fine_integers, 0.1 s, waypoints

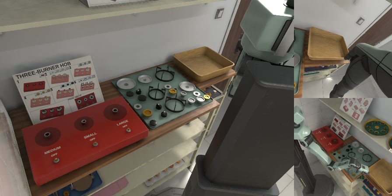R 684 -205 315, 0 0 -100, 100 0 0, 81, tips 20 -13 147, 20 121 150, 8 53 90, -13 48 80. Base. Camera -508 328 909, 76 0 -65, 8 -99 9
68370,-20473,31456,-22205,-22204,-54,8060,1951,-1304,14748,1985,12070,14976,778,5263,8982,-1309,4800,8030,0,0,0

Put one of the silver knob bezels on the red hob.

68575,-20135,31344,-22209,-22216,1,8109,1933,-1277,14756,1971,12510,14809,836,5165,9039,-1308,4800,8019,55,4,1254
